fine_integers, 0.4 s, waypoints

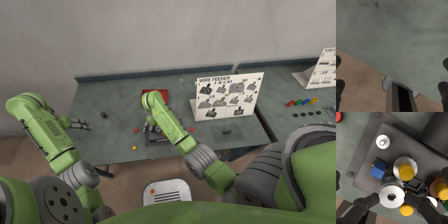R 452 9 111, 0 0 -100, 49 -87 0, 126, tips 18 -75 146, 18 72 147, -18 23 146, -18 -25 146. L 419 423 205, 0 0 -100, 49 -87 0, 126, tips 18 74 147, 18 -74 147, -18 -74 147, -18 74 147. Base. Head -8 58. Camera 101 -8 825, 52 -8 -85, -14 -99 0
45225,916,11138,-30363,-8017,1,12610,1831,-7512,14639,1842,7174,14673,-1842,2320,14617,-1842,-2471,14619,41857,42332,20514,30397,7916,-1,12610,1842,7400,14657,1842,-7406,14654,-1842,-7406,14654,-1843,7408,14654,0,0,0,-1410,10119

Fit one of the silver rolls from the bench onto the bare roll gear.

45135,693,10922,-30361,-8013,-7,12610,1832,-7510,14642,1842,7208,14661,-1842,1295,14313,-1842,-1436,14313,41881,42347,20499,30401,7917,11,12610,1842,7400,14657,1842,-7406,14654,-1842,-7406,14654,-1842,7408,14653,-16,-7,-1,-1431,10093
